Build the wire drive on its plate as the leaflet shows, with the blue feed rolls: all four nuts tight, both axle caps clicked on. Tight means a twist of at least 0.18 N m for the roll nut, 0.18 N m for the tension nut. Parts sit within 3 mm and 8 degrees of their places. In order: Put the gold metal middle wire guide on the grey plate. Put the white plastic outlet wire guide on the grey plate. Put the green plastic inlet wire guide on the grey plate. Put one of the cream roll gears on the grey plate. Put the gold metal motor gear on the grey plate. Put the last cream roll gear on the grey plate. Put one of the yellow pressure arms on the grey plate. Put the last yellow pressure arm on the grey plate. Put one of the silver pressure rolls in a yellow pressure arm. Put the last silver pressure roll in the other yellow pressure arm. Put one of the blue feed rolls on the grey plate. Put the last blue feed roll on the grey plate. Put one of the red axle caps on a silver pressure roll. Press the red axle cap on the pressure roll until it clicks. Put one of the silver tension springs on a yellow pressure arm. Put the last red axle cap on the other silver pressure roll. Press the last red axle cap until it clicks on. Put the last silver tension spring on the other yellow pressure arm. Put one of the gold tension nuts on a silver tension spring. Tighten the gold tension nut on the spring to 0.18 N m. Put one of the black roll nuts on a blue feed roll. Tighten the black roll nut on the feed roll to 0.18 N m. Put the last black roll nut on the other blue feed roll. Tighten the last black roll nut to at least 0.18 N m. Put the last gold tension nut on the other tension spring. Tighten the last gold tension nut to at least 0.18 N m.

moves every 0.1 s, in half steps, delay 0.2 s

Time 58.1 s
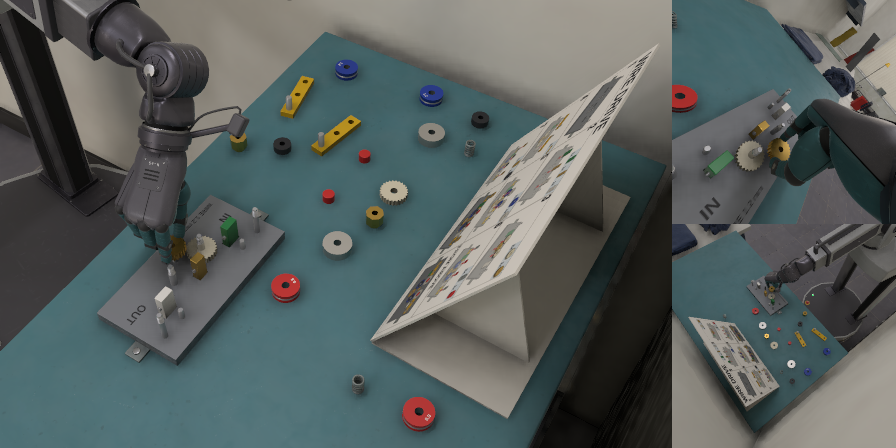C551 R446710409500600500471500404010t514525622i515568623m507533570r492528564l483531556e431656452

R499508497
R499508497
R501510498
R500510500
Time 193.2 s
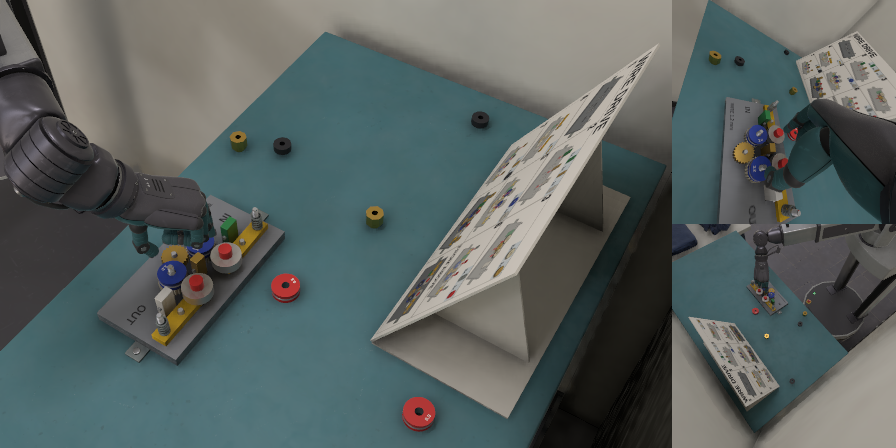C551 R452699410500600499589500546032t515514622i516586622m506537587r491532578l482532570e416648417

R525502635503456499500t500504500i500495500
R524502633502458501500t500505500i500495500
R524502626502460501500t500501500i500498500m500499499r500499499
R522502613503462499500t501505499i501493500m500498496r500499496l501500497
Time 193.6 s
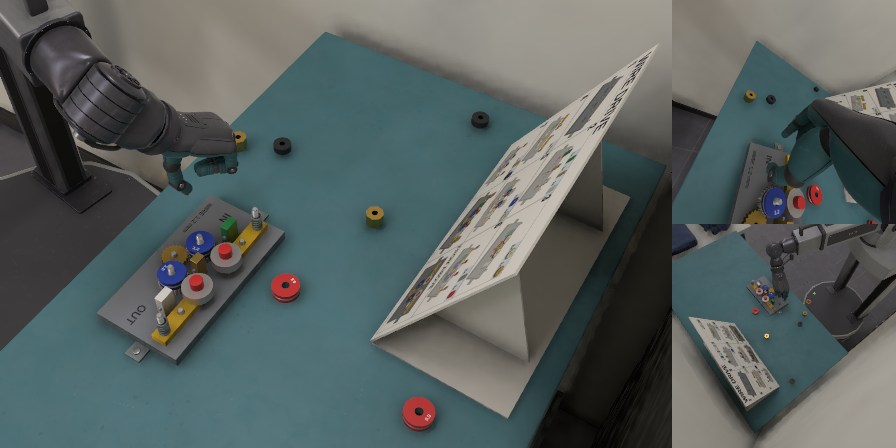C551 R458699441500600499569501573022t515519622i515576623m506537587r491532578l482532570e424647436

R518508599503468499500t500496500i500498500m501500500r500500499l500500501
R514526577503476499500t500499500m500501501
R511544554502482501500t499501500m500501502l500501502
R507540532502490501500t500503500
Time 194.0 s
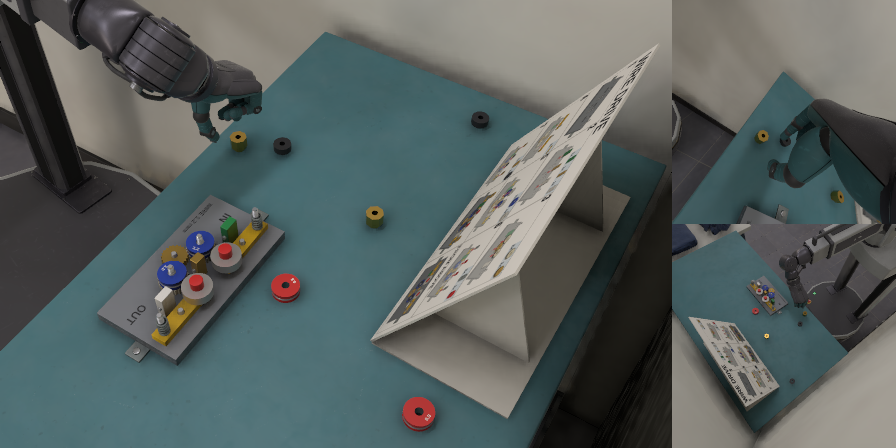C551 R461701461500600499552501586018t515520622i516572623m507536585r491531577l482532569e431649451

R504526514503496499500
R501512503503498499500
hold
hold
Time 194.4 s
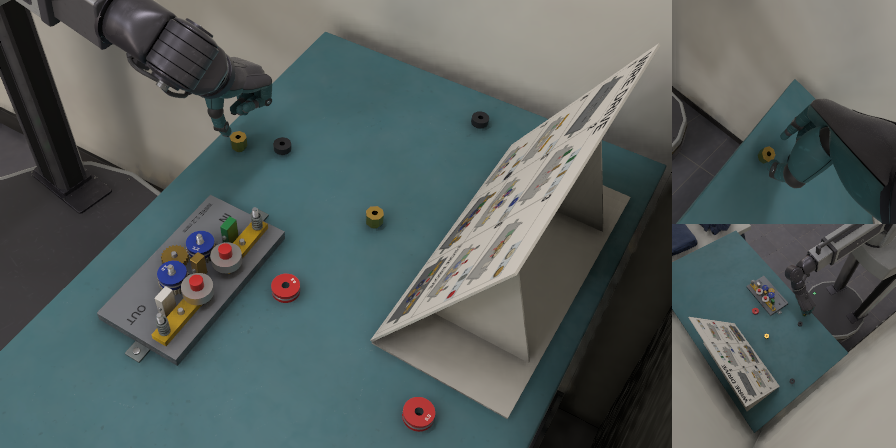C551 R463708467500600500546500589017t515522622i515573623m506536587r491532578l481533570e433655454

R498510499500498500500
R497524498
R497536498500498500500
R499542497t500501500i500496500
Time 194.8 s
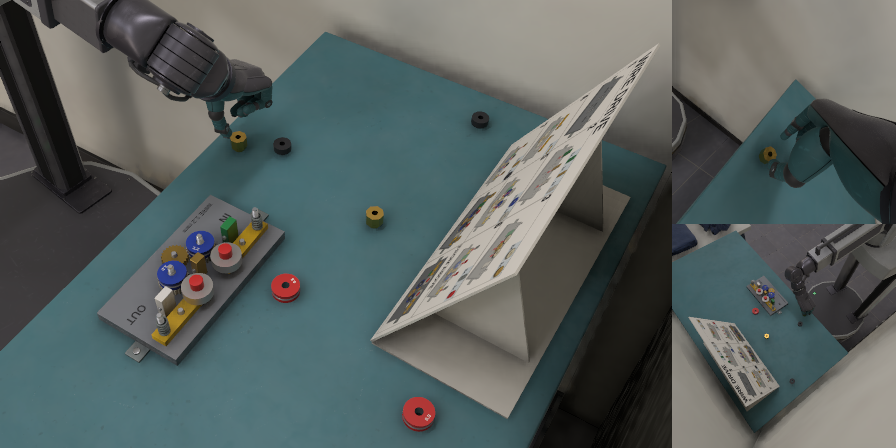C551 R462709467500600500545500589017t515522622i515573623m506536587r491532578l481533570e433657454

R501532498t500505500i500493499
R501518498i500493499
R498506499i500494499
Rt500504500i500499500
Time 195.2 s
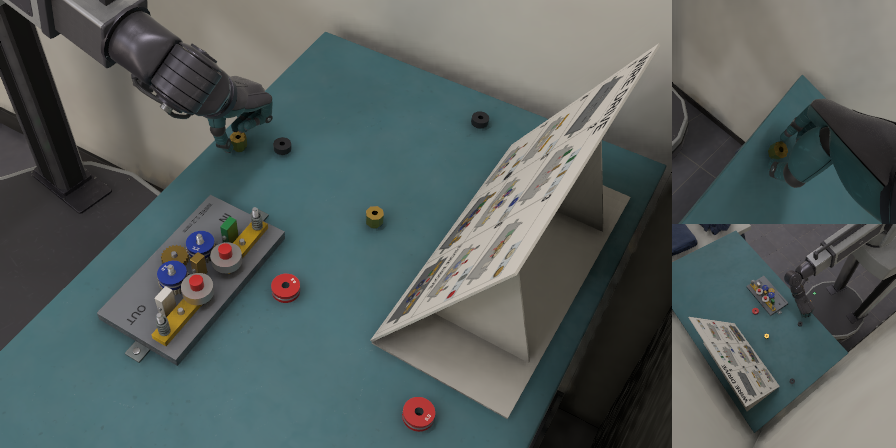C551 R462717467500600500544500590011t515526622i515566623m506536587r491532578l481533570e433662454

Rt500504500i500501500
Rt500504500i500501500
Rt500499500
R501500498t500501500i500504501
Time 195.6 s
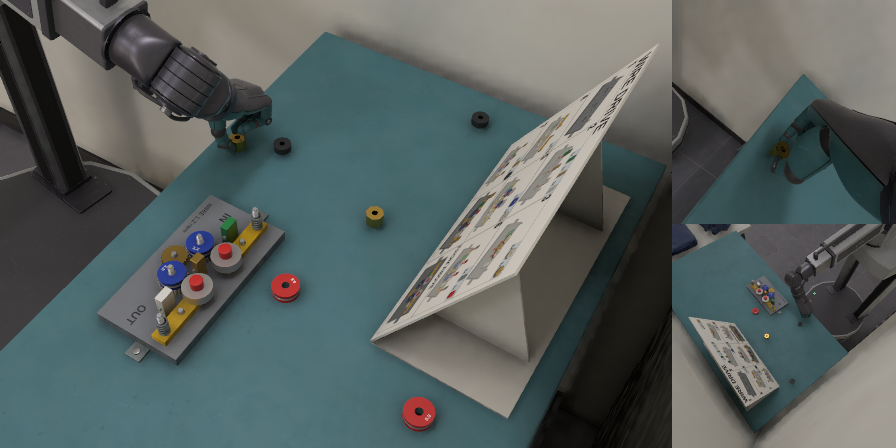C551 R462717467500600500544500590008t515528622i515566622m506536587r491532578l481533570e433662454

Rt500506498i500499500m500499499r500499499l501500499
Rt501511497i501493499m500498496r500499496l501499497
Rt501514496i501488498m500498496l502499496
Rt501511497m500498496r500499496
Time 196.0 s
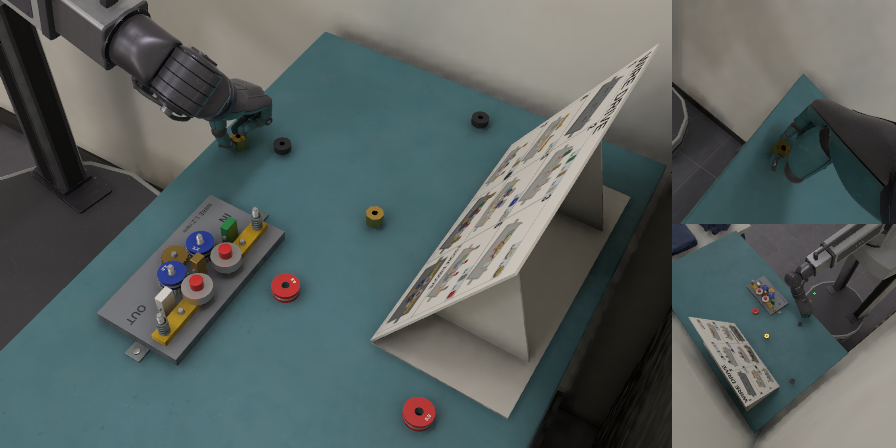C551 R462717467500600500544500590004t515532621i515567623m506535584r491531576l482532568e433662454

Rm500498496r500499496l502500496
Ri502489498m500498496r500499496l502500496
Rm500499496r500499496
Rm500499496r500499496l501499496
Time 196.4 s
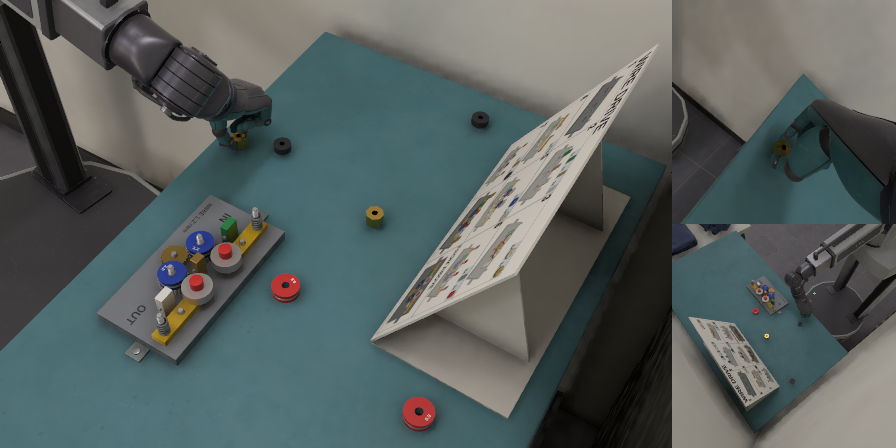C551 R462717467500600500544500590002t515532622i515567623m506533580r492530572l483531563e433662454

Rm501499496r500499496l500499496
Rm501499496r500499496
Rm500499496r500499496l500500497
Rm500500496r500500496
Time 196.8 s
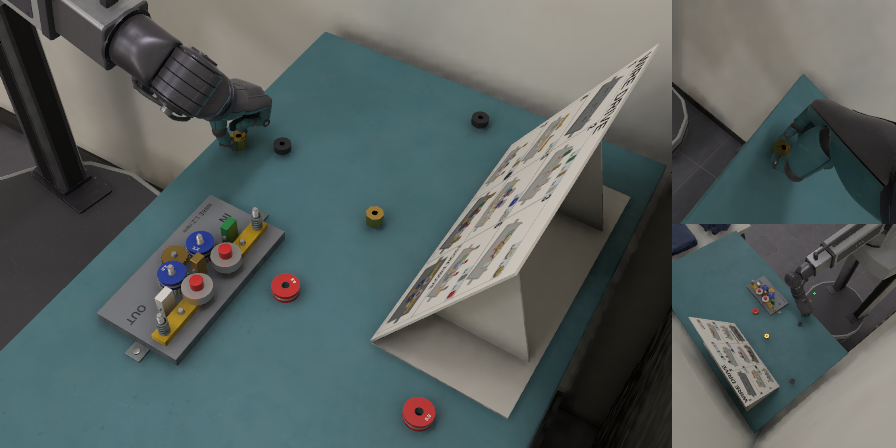C551 R462717467500600500544500590002t515532622i516566623m507532575r492529567l483530559e433662454

R500496496
R501486489500498500500
R504468477500496500500m500500497r500500497
R510438449500490500500
R519416417500482500500
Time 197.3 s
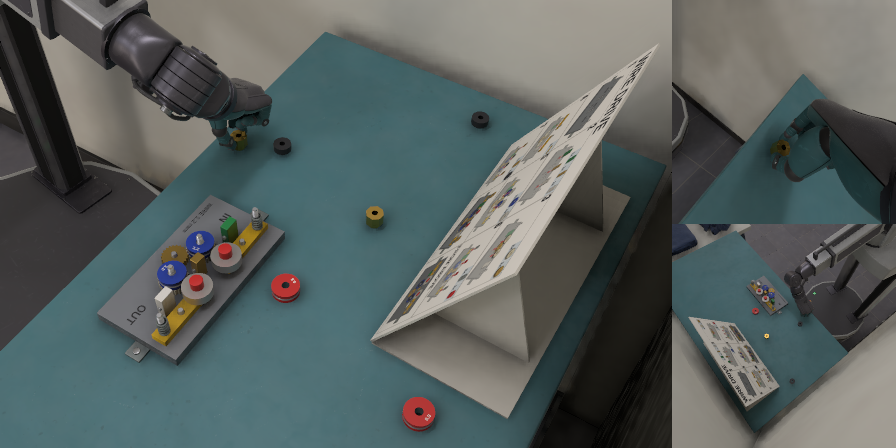C551 R462714465500600500543500590002t515532622i516566623m507532572r492529565l483531557e434659452

R526420384502476501500
R530438365502472501500
R531466364500472500500
R525490381500476500500
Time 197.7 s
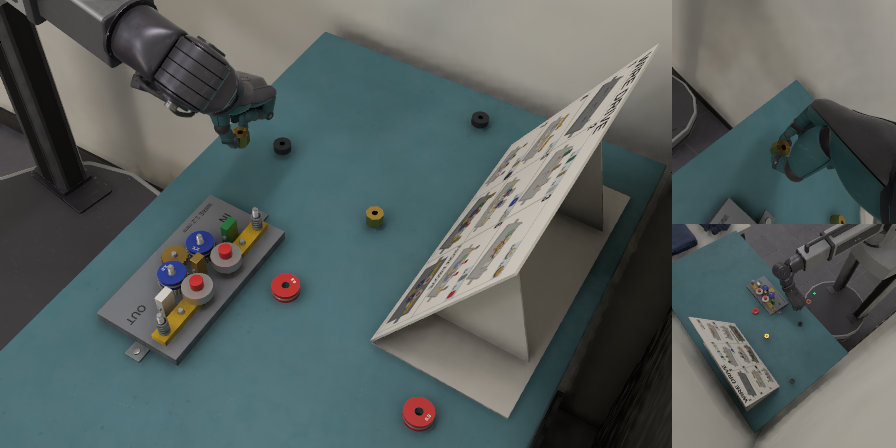C551 R466699447500600500531500595002t515532622i516566623m507532570r492528564l483531557e444647431

R520502408499480502500
R513506436499486502500
R507512463
R503516483498496499500
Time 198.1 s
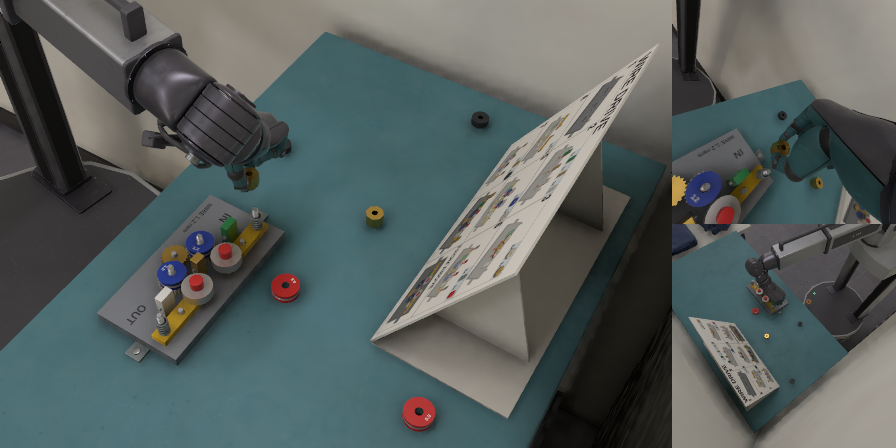C551 R471697425500600501514499599002t515532622i516566623m507532570r492528564l483531557e453646412

R501512494
hold
R500500500
hold
